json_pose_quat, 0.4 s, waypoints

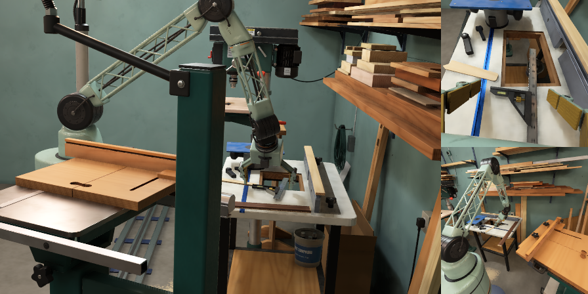R 775 136 26, 11 55 -83, 98 -21 -1, 176. Camera 612 -2020 684, -2 97 -23, 100 3 4
{"arm": {"position": [0.775, 0.136, 0.026], "rotation": [0.187, -0.746, -0.598, -0.225], "gripper": 0.176}}

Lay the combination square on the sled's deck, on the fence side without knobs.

{"arm": {"position": [0.775, 0.139, 0.022], "rotation": [0.184, -0.746, -0.598, -0.228]}}
